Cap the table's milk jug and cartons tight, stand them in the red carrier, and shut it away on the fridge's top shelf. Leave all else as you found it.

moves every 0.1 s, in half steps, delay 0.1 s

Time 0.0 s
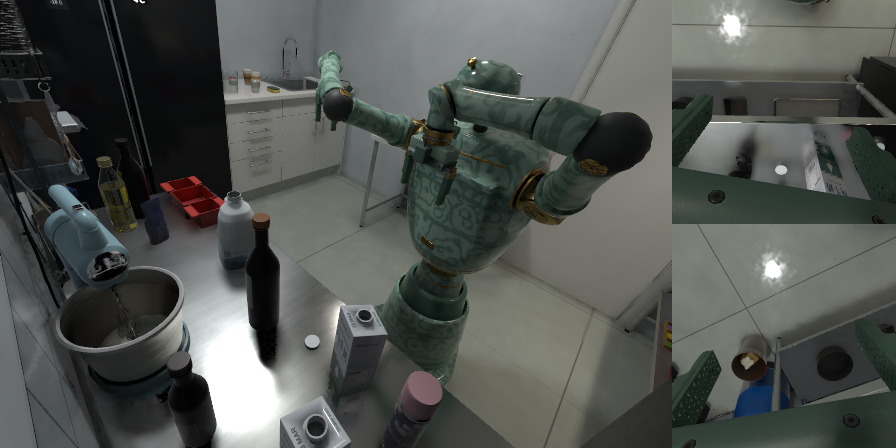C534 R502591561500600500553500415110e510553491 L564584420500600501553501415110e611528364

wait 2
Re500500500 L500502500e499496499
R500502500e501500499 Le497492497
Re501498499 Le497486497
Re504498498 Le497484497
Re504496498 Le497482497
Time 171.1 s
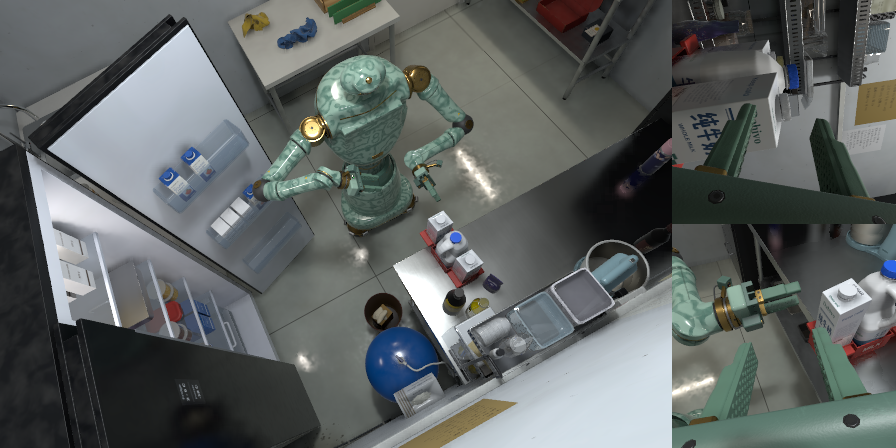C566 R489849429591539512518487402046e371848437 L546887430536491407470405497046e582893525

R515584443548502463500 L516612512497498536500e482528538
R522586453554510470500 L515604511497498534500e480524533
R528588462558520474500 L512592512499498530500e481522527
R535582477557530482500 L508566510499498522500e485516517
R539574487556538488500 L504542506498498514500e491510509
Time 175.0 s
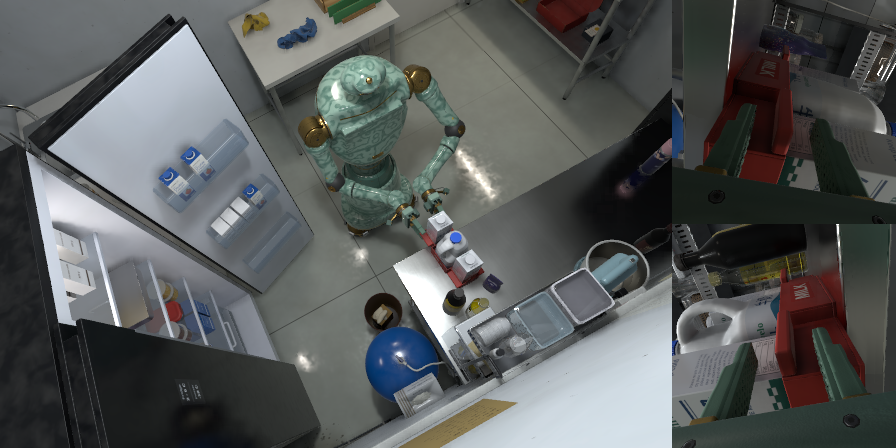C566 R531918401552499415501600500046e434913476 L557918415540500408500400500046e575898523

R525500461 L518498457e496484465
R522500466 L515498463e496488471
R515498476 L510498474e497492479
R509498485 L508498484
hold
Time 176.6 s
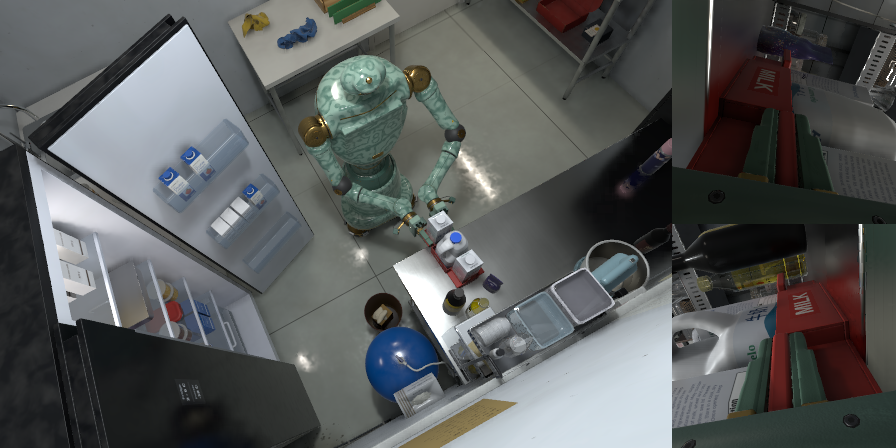C566 R537918392552501415500600501012e443909468 L562918405540501408500400499012e574895514

L500498500
R499496502 L500496500497500501500
R499492502496500498500 L500492500
R499484502493500497500 L500484500494500499500
R501470503491500496500 L501472503492500498500
R509442509489500495500 L509444509488500497500
R519412516486500491500 L519414516486500496500
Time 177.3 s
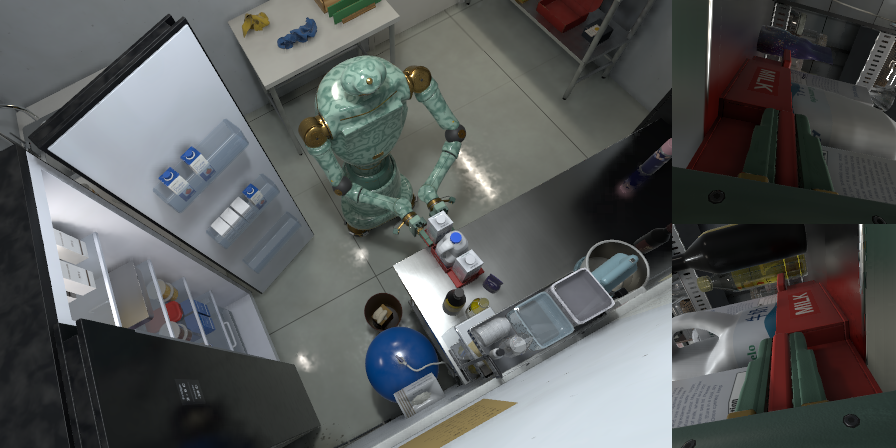C566 R537918392552502415499600501012e443909468 L562918405540501408500400499012e574895515

R519390520 L522390519
R517380516 L517380515e538470509
R507380503 L509378504e532466497
R500378496 L501376494e522468486
R491384491 L493384490485502495500e514472480
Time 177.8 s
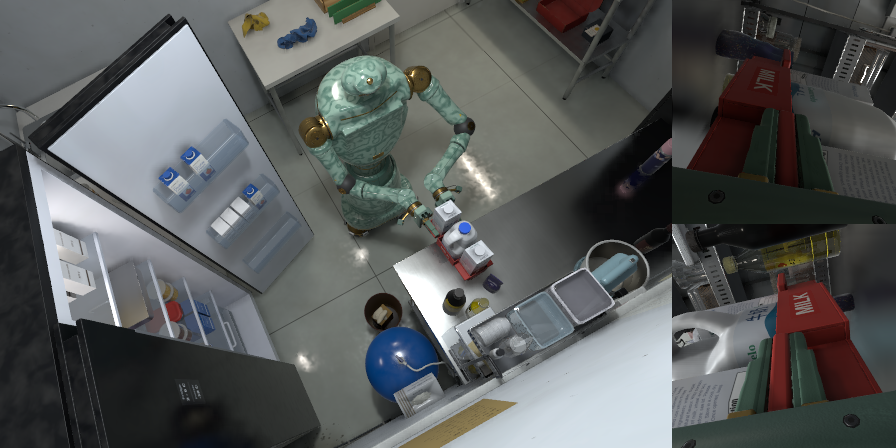C566 R543893394553502415499600501012e449907468 L567894407541502409500400498012e585886517

R490382489486502491500 L492382488e513470477
R490382489 L492382488485502495500e510468474
R490382489486502491500 L492380488e508466473
R490384489 L492382490485502495500e506466472
R490386489486502491500 L492384490e507464470
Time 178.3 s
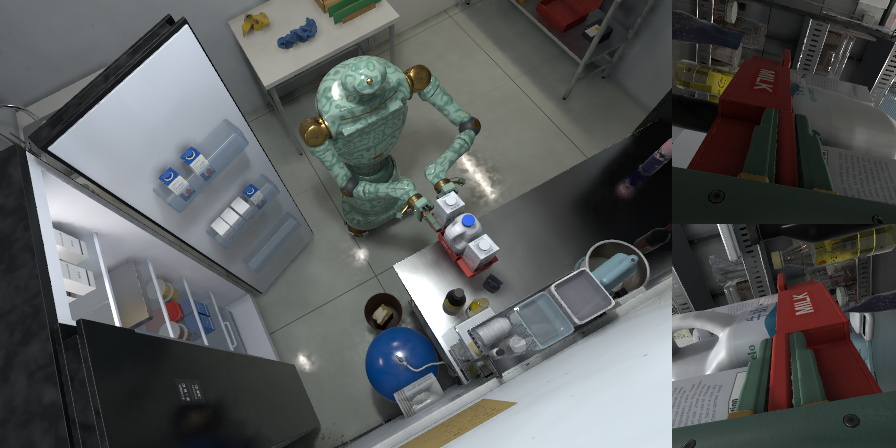C566 R542868390552502415499600501012e455900460 L566868402540501408500400499012e587877509

R492386490 L492384490e505462469
R490388489 L492386490e503460470
R490386489 L491384491e499458469
R490388489 L491386491e498460471
R490388489 L491386491e496456470
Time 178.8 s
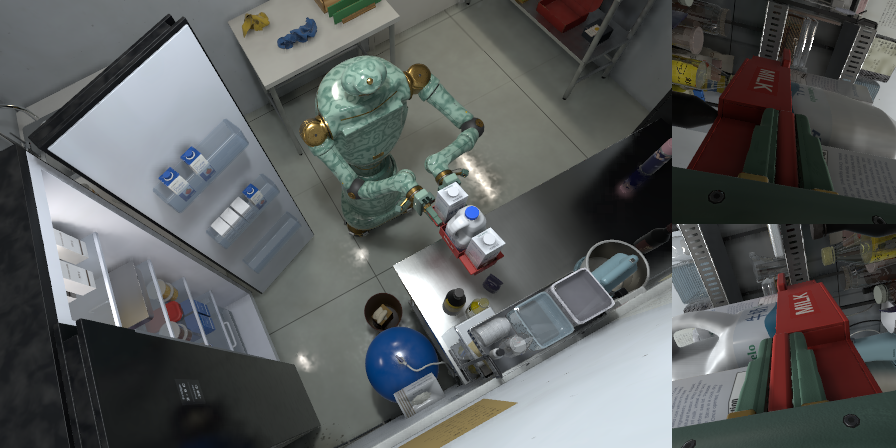C566 R541845386552501414499600501012e462892454 L565845398540501408500400499012e587868501

R490388489 L489386490e495450469
R490386489 L488384492487500494500
R488386488486500491500e509444458 L487384494
R488388488486500491500e492436446 L487386494
R488390488488500492500e489434447 L485388493486500496500
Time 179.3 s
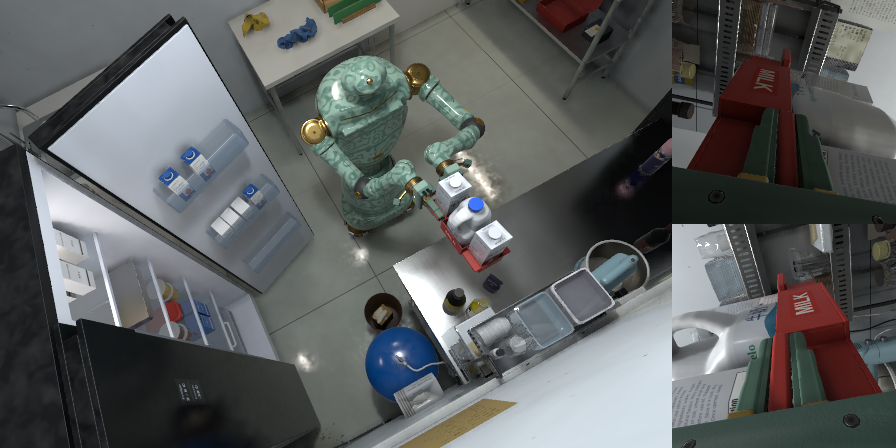C566 R540819382553501415499600501012e471876446 L564820394540501408500400499012e583854491

R488388488488500492500 L485388493486500496500
R488388488 L485386495486500496500
R487386490488500492500 L485384495486500496500
R487386490488500492500 L484384497486500496500
R487386490488500492500 L484386497486500496500
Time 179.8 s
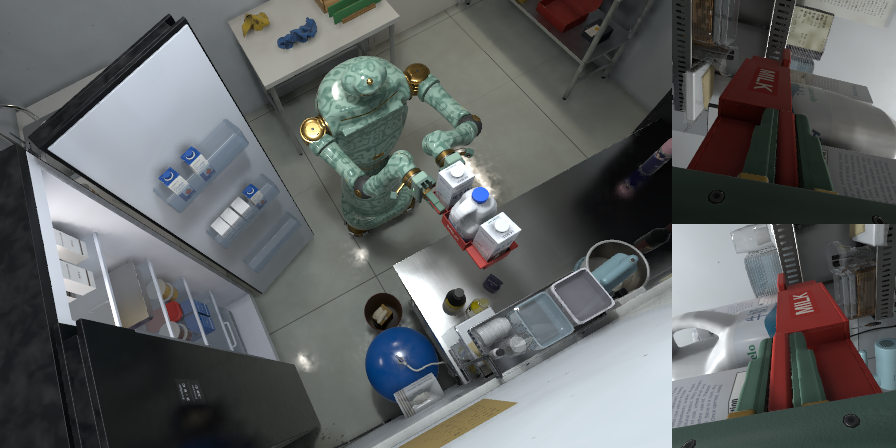C566 R538792376554501416500600501012e474851436 L562793389542501409500400499012e574834482

R487392490486500491500 L484390497485500495500e473430492
R488404492488500492500 L486402498486500496500
R489416495 L486416502
R491438500 L489436506
R492454503 L490454508
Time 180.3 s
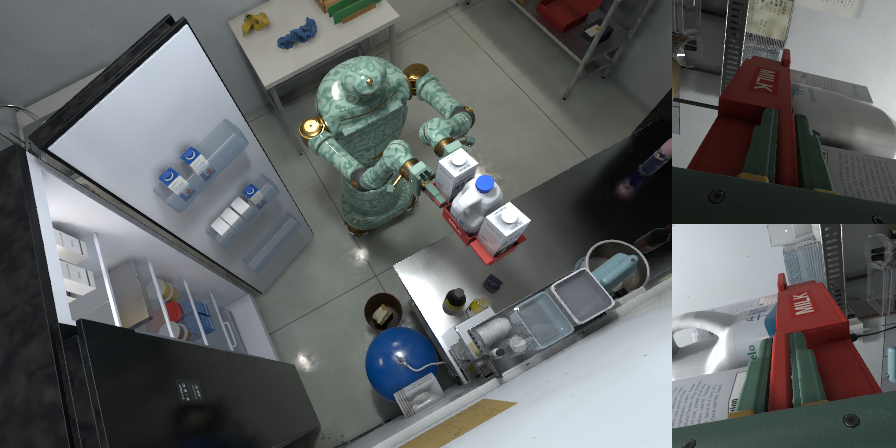C566 R536771372556500417500600500012e473832434 L561772385544500410500400499012e566818480

L491472509
R496482505490502493500
L493484510489502495500
hold
hold
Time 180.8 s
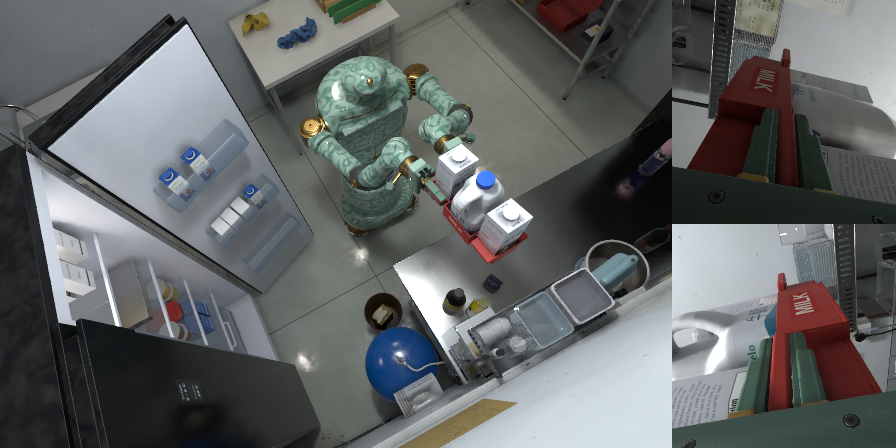C566 R536768372556499417501600500012e473831434 L561769385544500410499400500012e565816480

B501502496
R495486506 B502505489
B503509480
B504513472
B506516463
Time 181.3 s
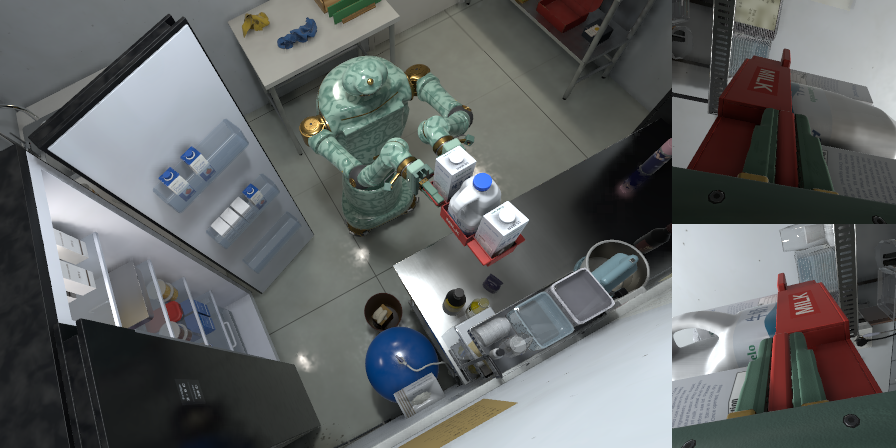C566 R533768370554499416501600499012e472831434 L558769383542500409499400500012e565816478

B507520456
B509523449
B510526443
B511528436
B512531430
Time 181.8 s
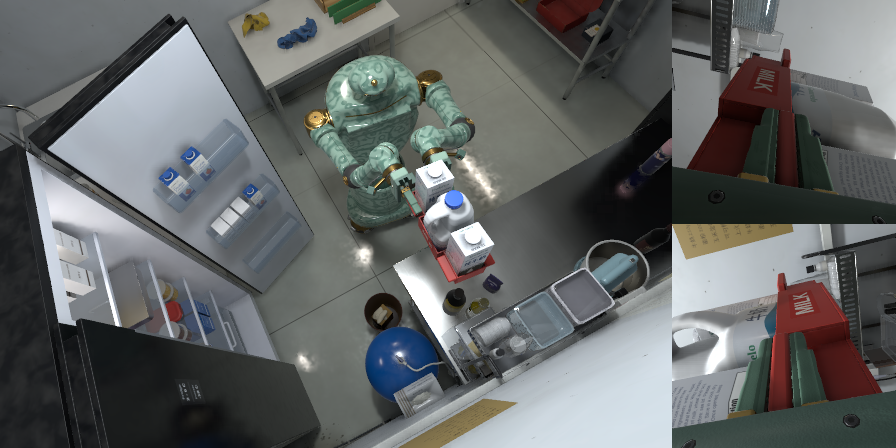C566 R513768362537499407500600499012e464831437 L540769369524500403500400500012e564816459

B514533425
B515535421
B515536418
B515537415
B516538414
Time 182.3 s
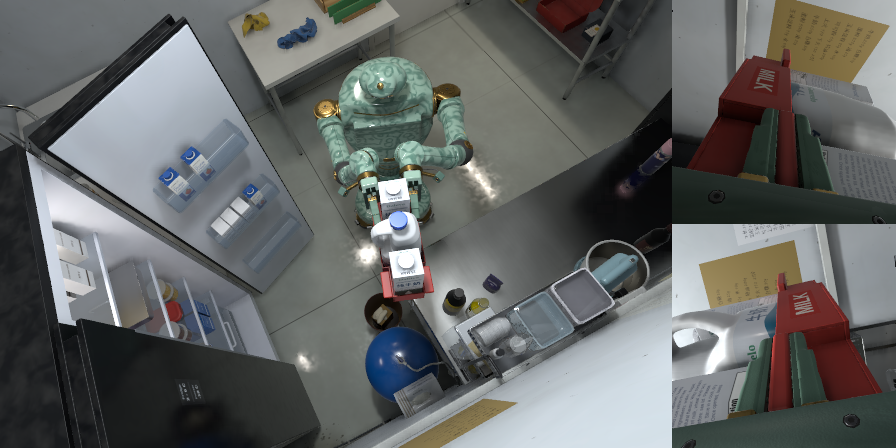C566 R485768356513499401500600499012e457831441 L513769357499500400500400500012e560816440

B516539412
B516538414
B516537415
B516537416
B515536418
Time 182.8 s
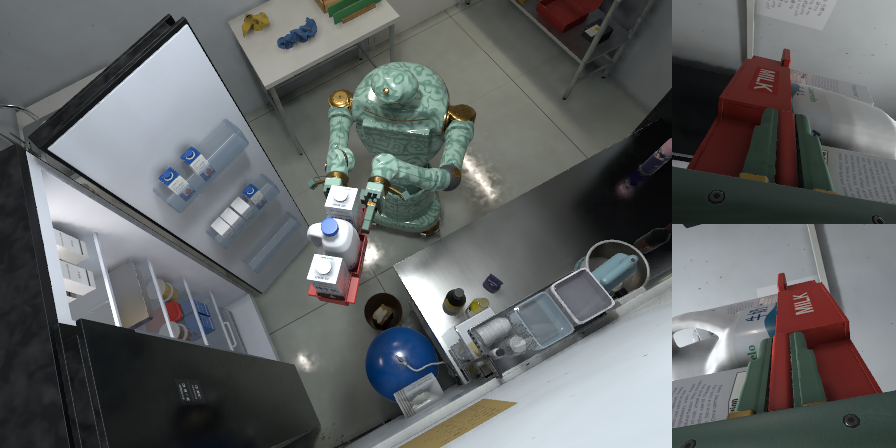C566 R450768360482499402500600499012e449831449 L476769352468500405500400500012e546816417

B514535421
B513533426
B512531430
B511529436
B510526442
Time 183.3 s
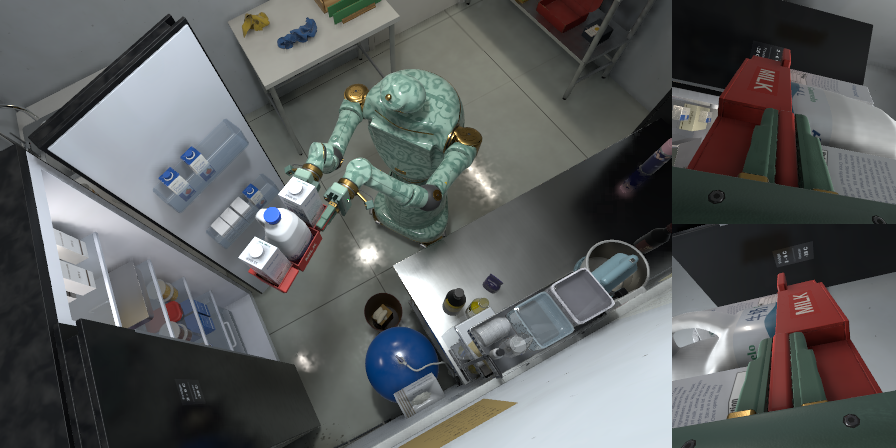C566 R418768374453499412500600499012e443831460 L441769358441500419500400500012e525816398

B509523449
B508520456
B506516464
B504513472
B503509480
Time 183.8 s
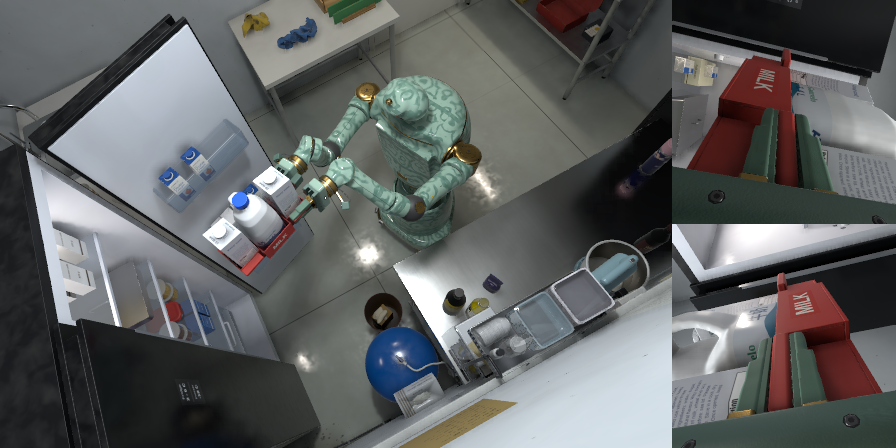C566 R403768384440499420500600499012e442831464 L424769365429500429500400500012e515816392

B502505488
hold
hold
hold
hold
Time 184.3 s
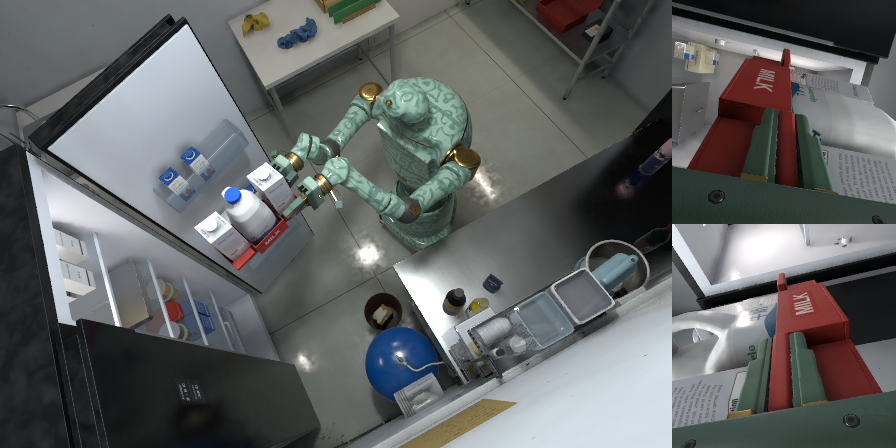C566 R400768387437499422500600499012e442831466 L419769368427500432500400501012e512816391

R507488508500500500500 L507488508500500500500
B501500500
R507486508 B504499499
L508482506 B506499499
B508498499
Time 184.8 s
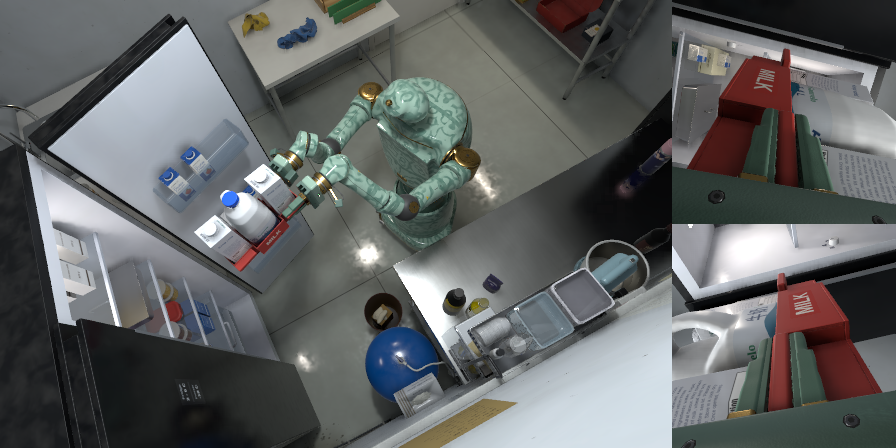C566 R400768387437505422503600503012e442828465 L419769368427505432496400497012e511815392

B509498499
B511497499
B513497499
B515497499
B517497498
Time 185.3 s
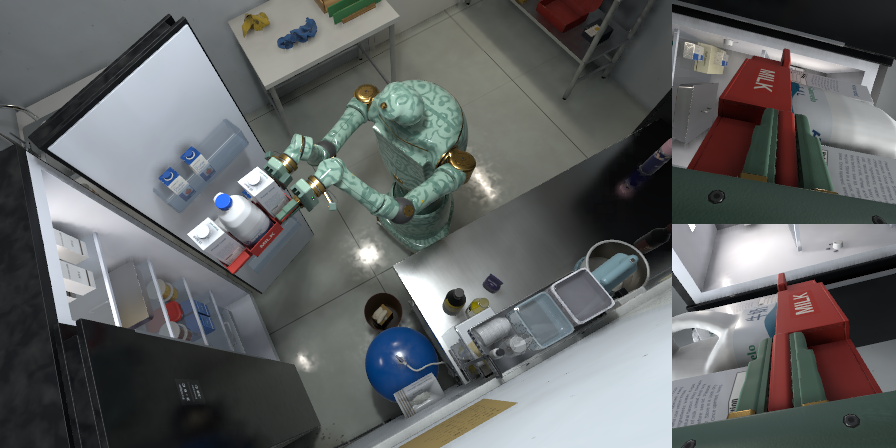C566 R395768385437504423503600503012e437829463 L414769366427505432496400497012e506815390

B518496498
B519495498
L507484508 B520495498
B521495498
B522496498
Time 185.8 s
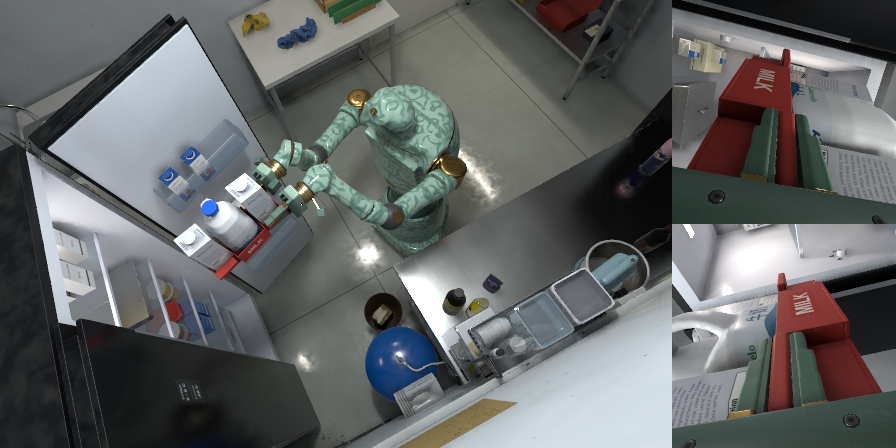C566 R385769381436504423503600503012e429829459 L405769361426505433496400497012e497815385

B522495498
B522495498
B523495498
R507484510491500509500 L507484510491500509500 B523495498
R508486506 B522495498
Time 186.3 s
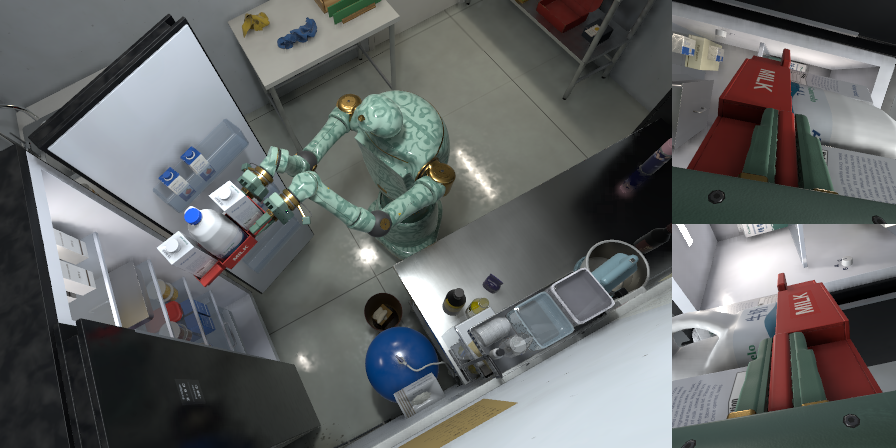C566 R373769376435504424503600503012e416829453 L392769356426505433496400497012e483815378

B522495498
B521495498
B520495498
B519496498
B518496498
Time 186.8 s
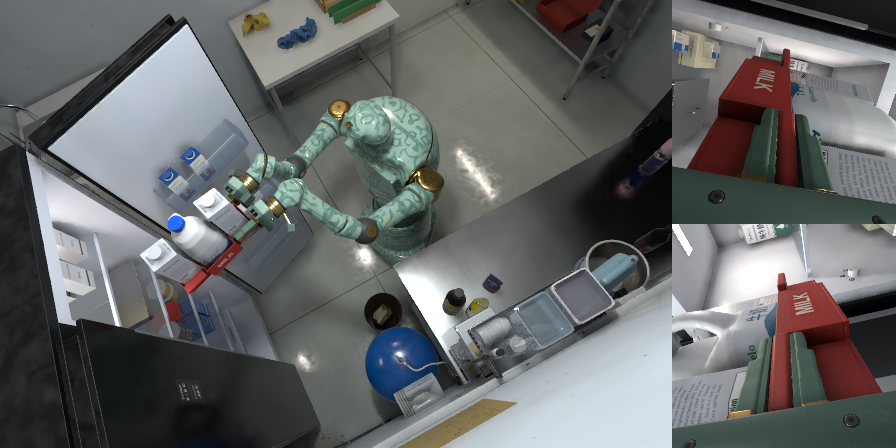C566 R363769372435504424503600502012e408829449 L382769352425504434497400498012e475815374

L510484507 B517496498
B515497499
B513497499
B512497499
B510498499
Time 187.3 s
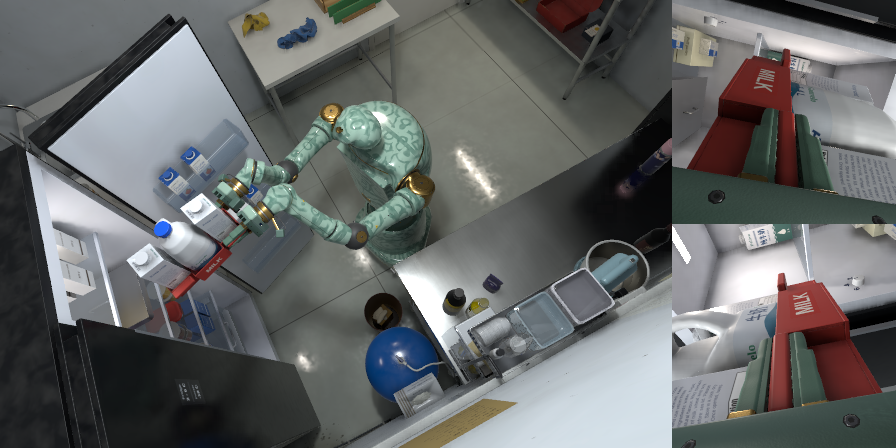C566 R355769368435504425503600502012e400829445 L374769348425504434496400498012e467815370

B508499499
B506499499
hold
B502499500
hold
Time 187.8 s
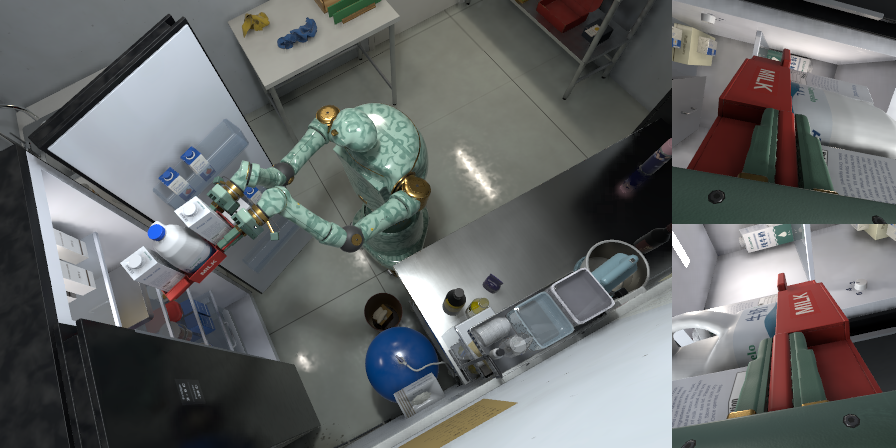C566 R351769367434504425503600502012e397829444 L370769346425504435496400498012e463815368

B502500500
B503500500
B505499500
B506499500
B507499500
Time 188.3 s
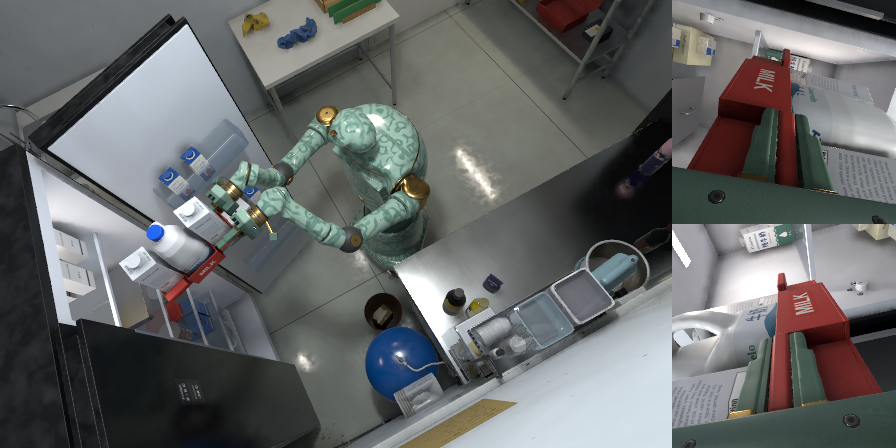C566 R350769366434504425503600502012e395829443 L369769346425504434497400498012e461815367

B509499499
B510499499
B511499500
B512498500
B514498500
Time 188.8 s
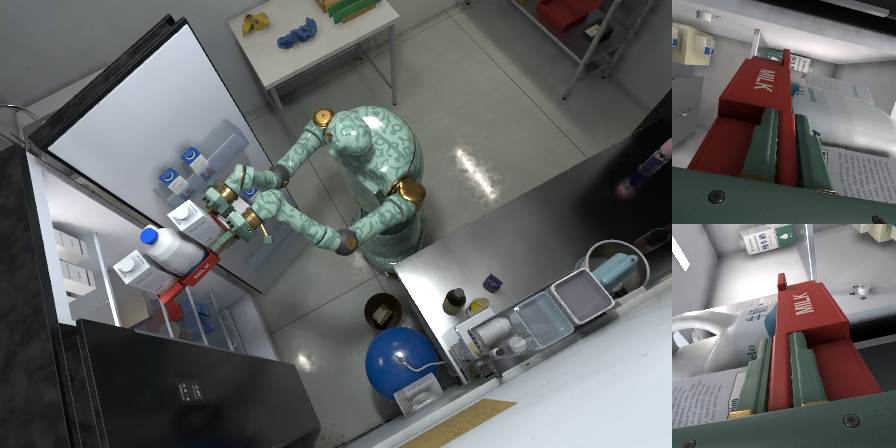C566 R346769364434504425503600502012e392829441 L365769344424504435497400498012e458815365

B515498499
B516498499
B517498499
B518497500
B519497499
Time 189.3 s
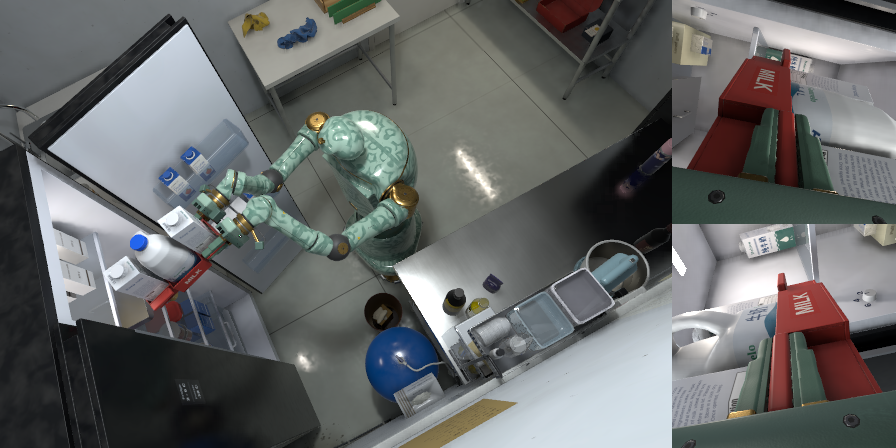C566 R339769360434504425503600502012e385829436 L358769339424504435497400498012e451815360

B520497499
B520498499
B521497500
B522497499
B523497499
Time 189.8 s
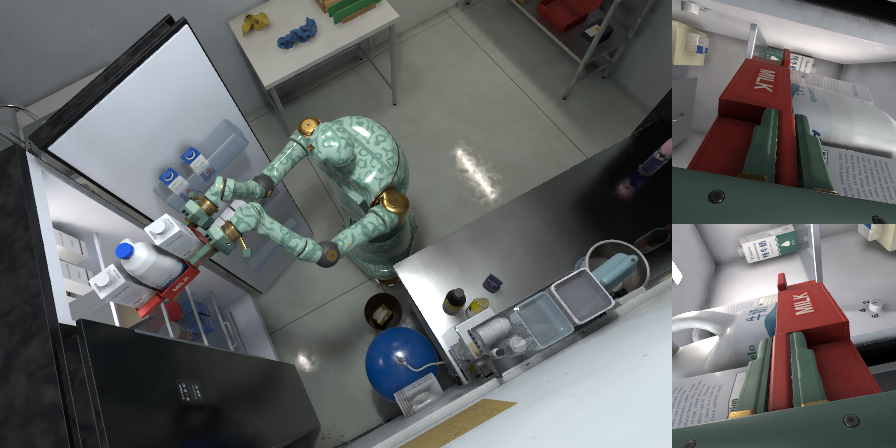C566 R329769354434504425503600502012e374829430 L348769333424504435497400498012e440815354

B522497499
B523497499
B523497499
B524497499
B523497500
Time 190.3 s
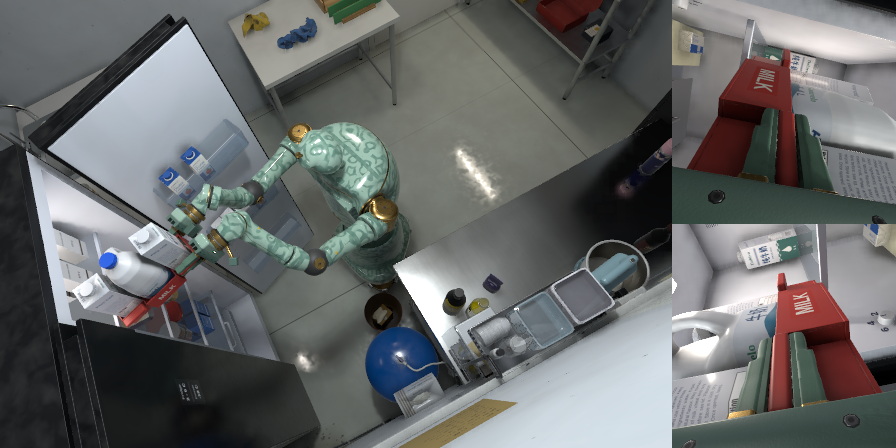C566 R319768348434504425503600502012e364829424 L337769328424504435497400498012e429815347

B523497499
B523497499
B523497499
B523497500
B522497499
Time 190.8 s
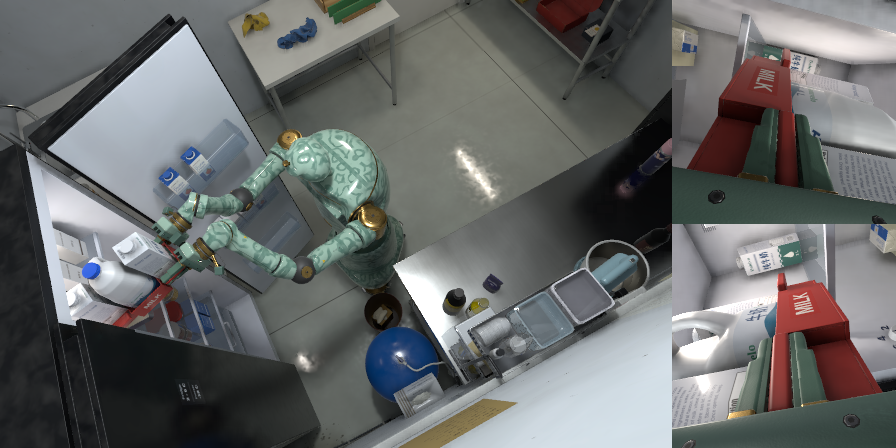C566 R309769342433504426503600502012e355829418 L328769322424504435497400498012e421815342

B522497499
B522497499
B521497499
B520497499
B519497500
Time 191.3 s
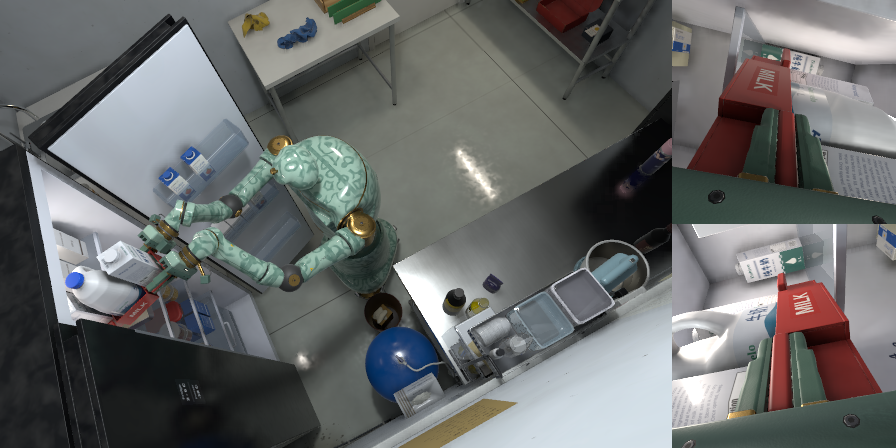C566 R298769336433504426503600502012e344829412 L317769315423504436496400498012e409815335

B518497500
B517498499
B517498499
B516498499
B515498500
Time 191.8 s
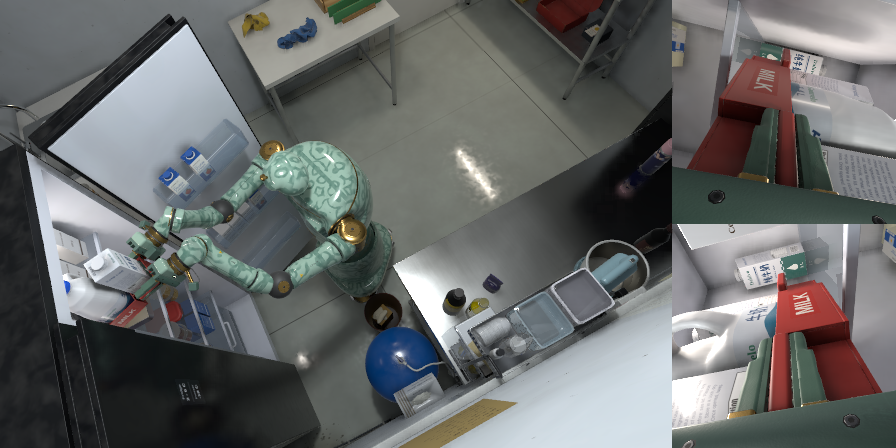C566 R290769332433504426503600502012e336829407 L309769311423504436497400498012e401815330

B513498500
B512498500
B511499499
B510499499
B508499500
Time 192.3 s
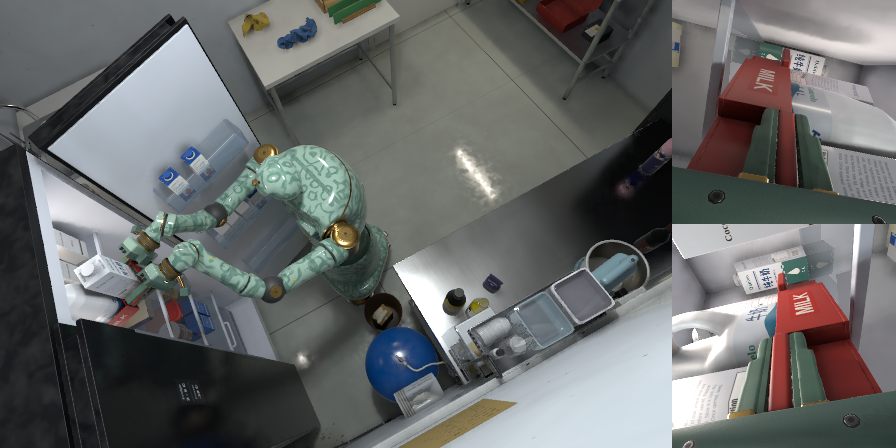C566 R284769328433504426503600502012e331829404 L303769308423504436497400498012e396815327

B507499500
B505499500
B504499500
hold
B501500500
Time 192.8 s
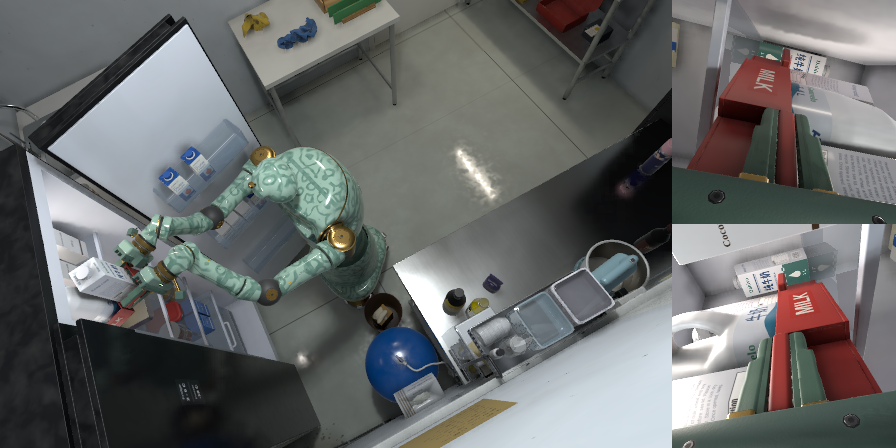C566 R282769327433504426503600502012e329829403 L300769306423504436496400498012e394815326

hold
hold
hold
R506488507499502502500 L505488504499502502500
R503488503499506502500 L499486502499506502500
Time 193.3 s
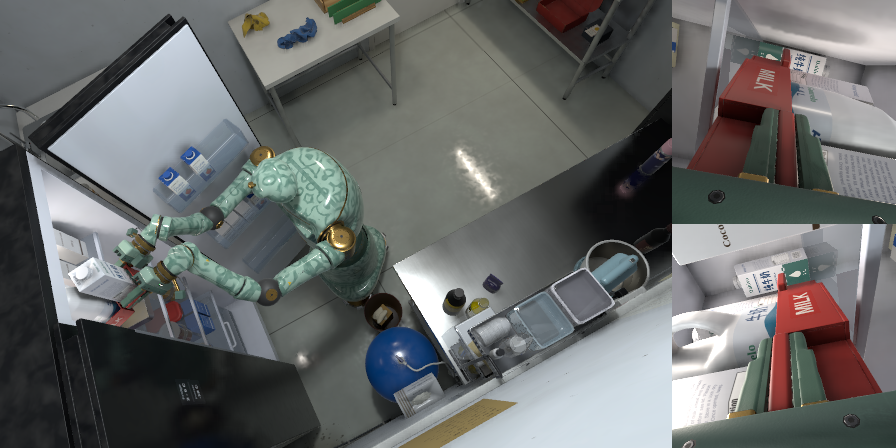C566 R282769327433504426503600502012e329829403 L300769306423504436496400498012e394815325

R499486502495510506500 L492484494495510506500
R496484498490514513500 L485482491490514513500
R491486496490520511500 L474486486493520510500
R486486491493524510500 L467486480493524510500
R485484491492524512500 L461484480492524512500
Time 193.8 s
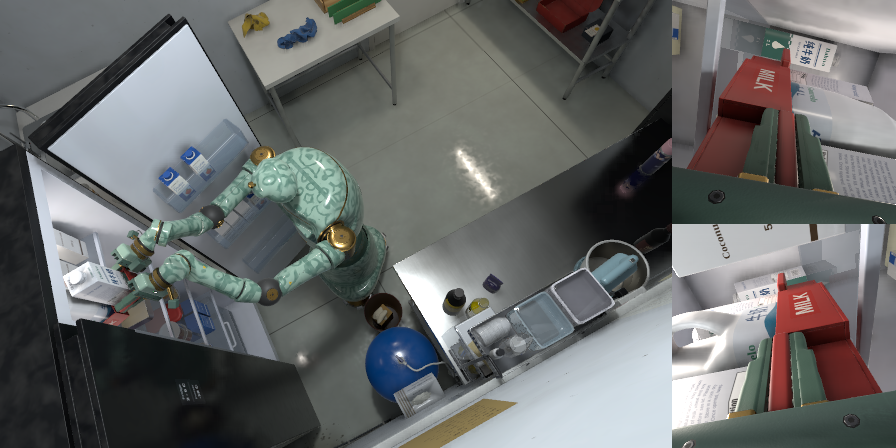C566 R278769325423507436506600503012e332822401 L294770302415507448494400497012e395813325

R483488490491522514500 L461488480494524513500
R488502492492514512500 L473500487494514513500
R495514497495504511500 L486512496
R502516501496500509500 L498514504498500508500
R506510505497500505500 L504508506497500505500
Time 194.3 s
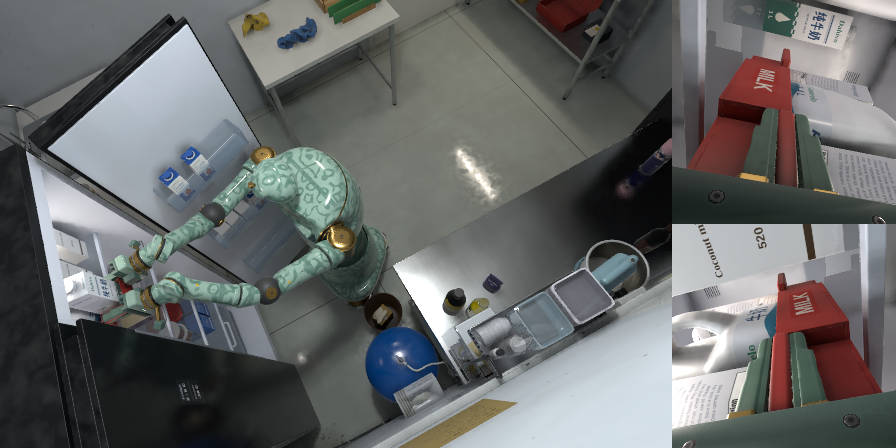C566 R273773321415504448504600501012e333822401 L285774296409505460495400499012e394814325

R510506507498500504500 L507504508498500504500
R508506506500500500500 L506504507500500500500
R506504505503500497500 L504502506502500496500
L504502506
R506502505
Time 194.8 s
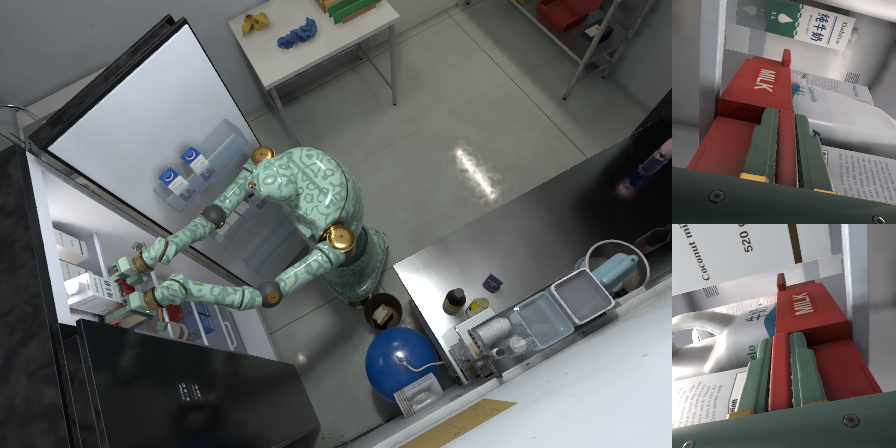C566 R273775322415502448502600501012e333824400 L286776296408502460498400499012e394817324

hold
hold
hold
Re515498491
Re521500488
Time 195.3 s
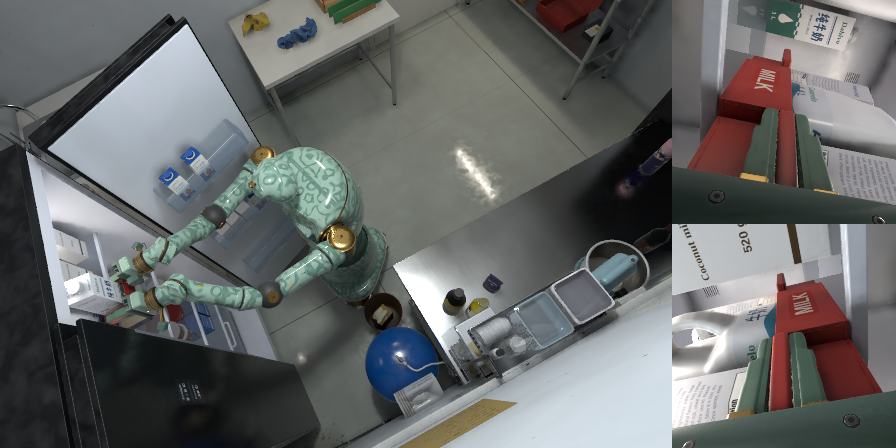C566 R273775322415502447502600500012e333825400 L286776297408502460498400500012e394817324

Re526502486
hold
hold
hold
R506506505503500495532 L502504505503500495532
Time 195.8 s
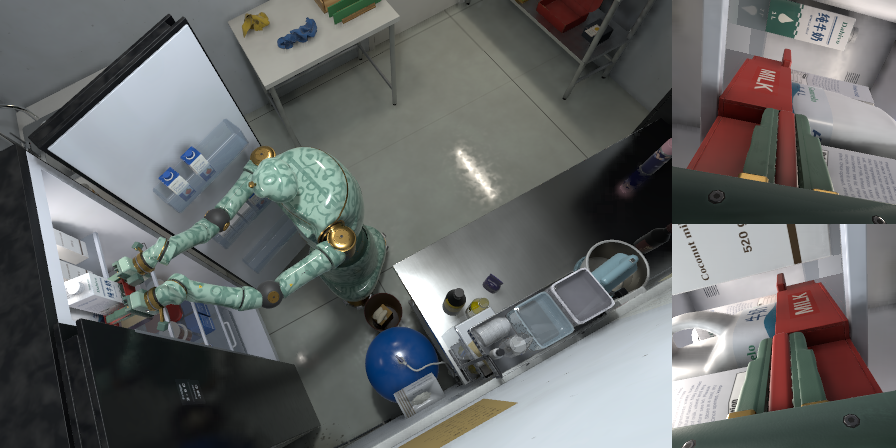C566 R273775322415501447501600500012e336826398 L286776297408502460498400500012e394817324

hold
R505506504
hold
hold
hold
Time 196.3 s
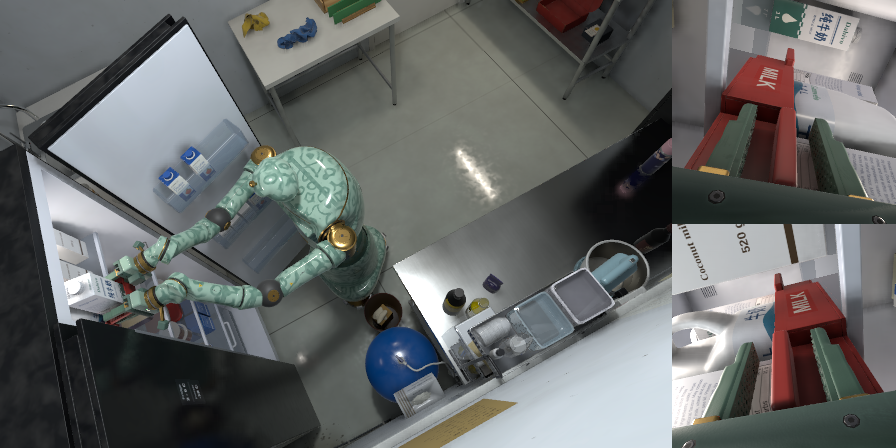C566 R274776322415504447503600501044e336826398 L286777297409504460496400499044e394817324

R503500503 L505498503
R510498507 L513498506
R521498512 L522498510
R535498519e499524497 L535498519
R552496526499500502500e493532501 L552498526
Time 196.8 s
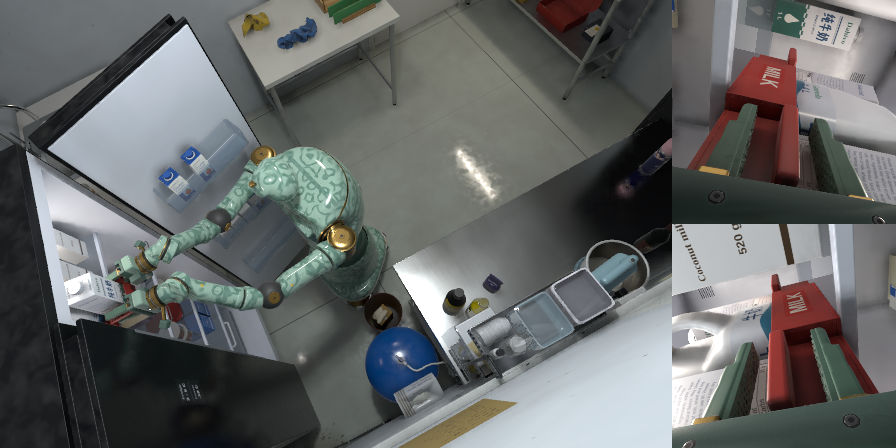C566 R275776323415504447504600502044e337828397 L288777298409504460496400498044e395818322

R564498534e493534501 L565498535499500502500
R565490537499500502500e496520500 L567492536
R555476530e497496503 L555476530
R529464518e492470507 L527464517
R499462502e484452515 L498462504
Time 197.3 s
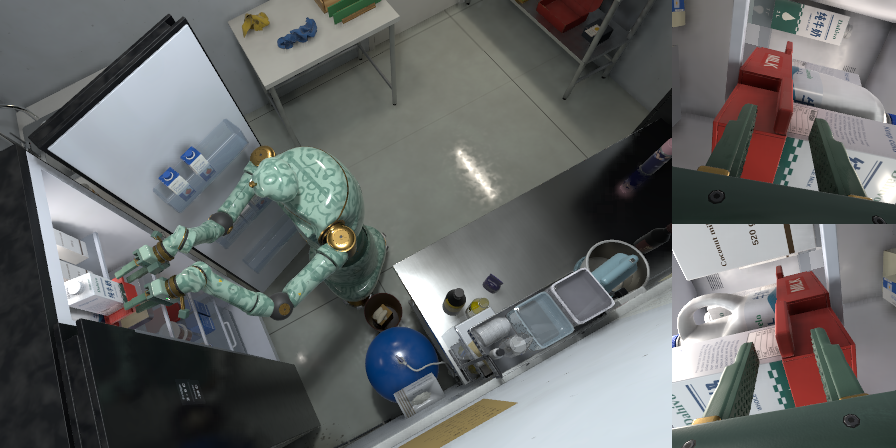C566 R290774330415503447502600501044e335834398 L302775305409503460497400499044e401823314

R473470487e486452516 L473472487498500499500
R457484478e485458517 L457484478
R453494474e488468516 L450494475499500502500
R445500472 L445500472
R439504470 L439502470
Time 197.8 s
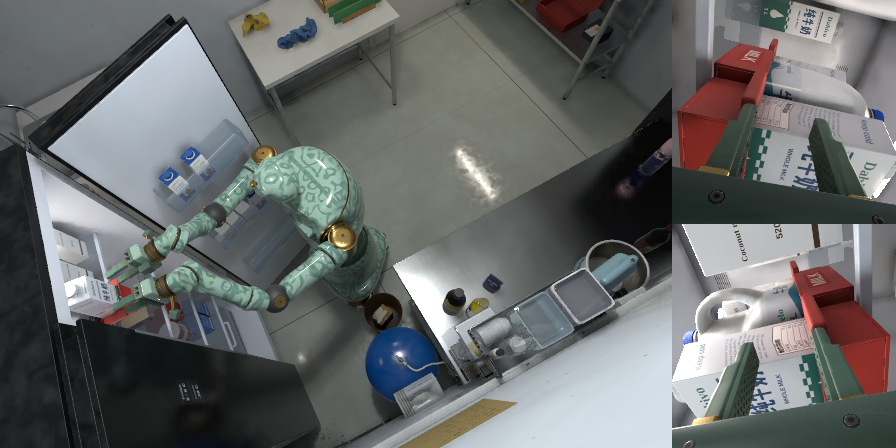C566 R284768327415503447502600501044e332821402 L296768302409503460497400499044e397815321

R437504469 L439504470
R445506472 L446502475
R454504476 L455502477
R465502481 L466500482
R473504487 L475500488
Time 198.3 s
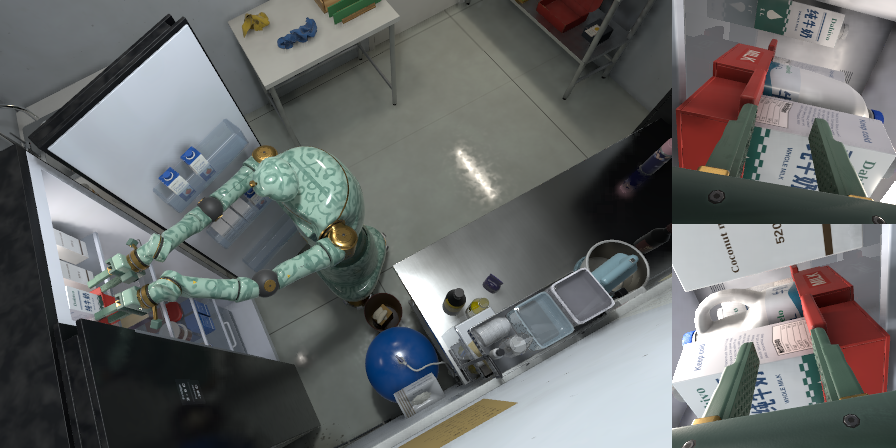C566 R272768321415503448503600501044e335811403 L284768296409503460497400499044e391806335

R482504492 L482502492
R489504495
L495504497
hold
hold
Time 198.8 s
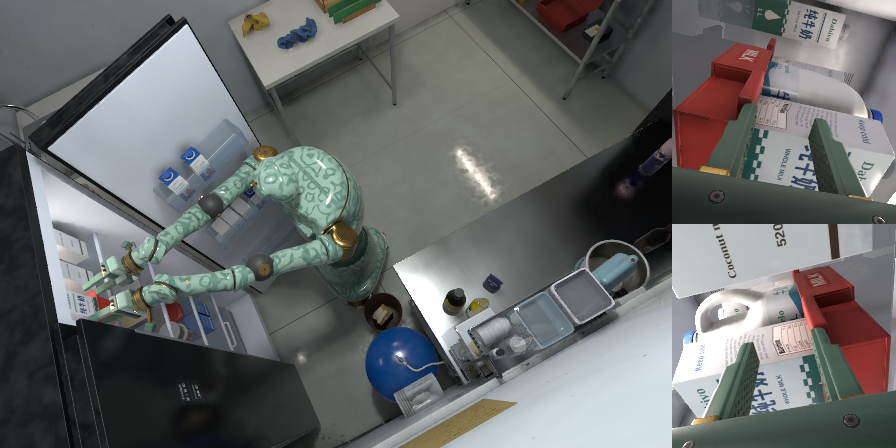C566 R269768320415503448503600501044e336809404 L281768295409503460497400500043e390802341

hold
B498500501
B491500506
B479499513
B466498521
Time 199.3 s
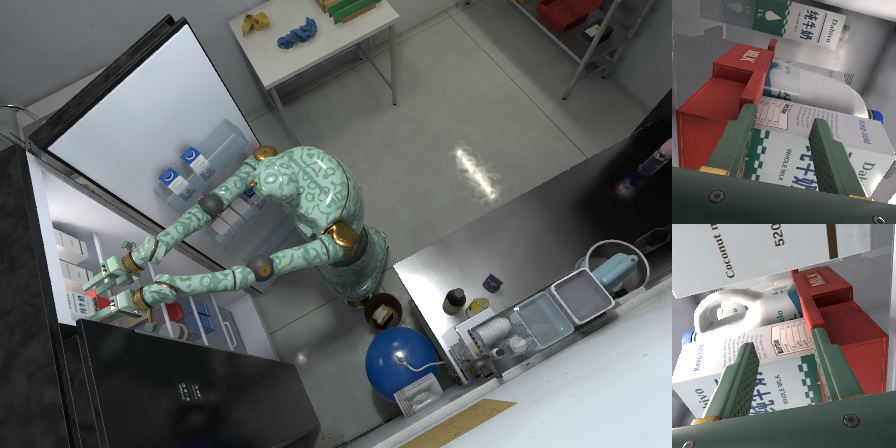C566 R270769320415503447503600501044e337809404 L282769294409503459497400499044e391802342

B456497528
B447495535
B441495537
B434495540
B431495542
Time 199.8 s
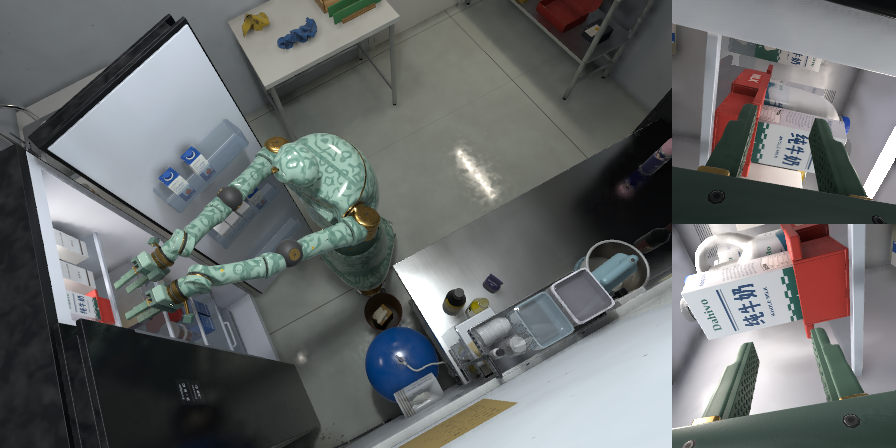C566 R299768320421503439503600501044e357809411 L313769296413503450497400499044e417802355

B431495543
B432495542
B437495539
B444496535
B451497531
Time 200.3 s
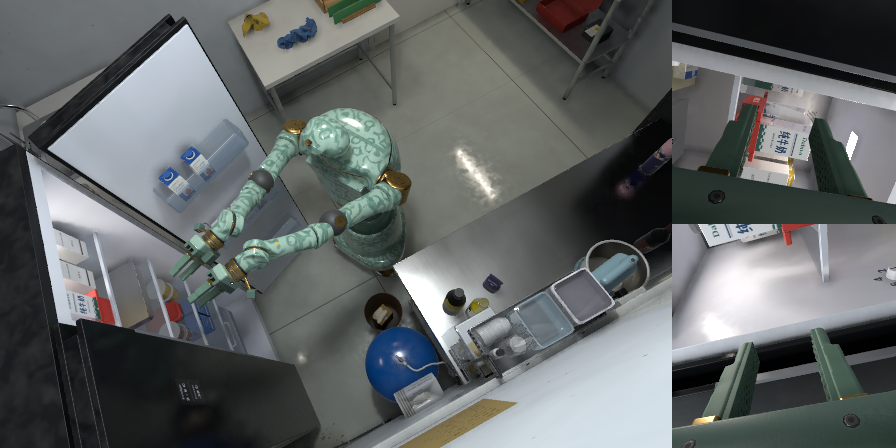C566 R342768328431503427502600501044e385809426 L360769307422503438497400499044e452802380

B460498525
B471499518
B482499511
B494501507
B502507515
